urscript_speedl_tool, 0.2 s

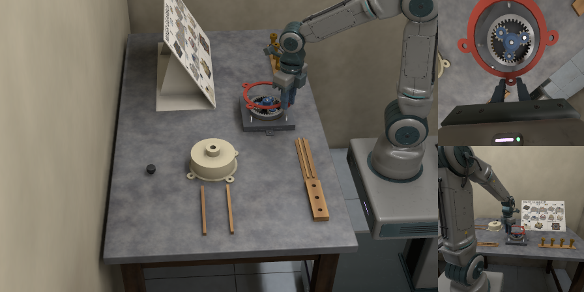R 204 1066 1423, -1 100 0, 65 0 76, 24. Base. Camera 1161, 0 66 75, 100 0 0

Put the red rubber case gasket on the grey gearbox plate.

speedl(in_tool([-0.001, 0.022, 0.090, 0.00, -0.01, 0.03]), a=5)
rq_move(254)
set_base([0.000, 0.000, 0.00])
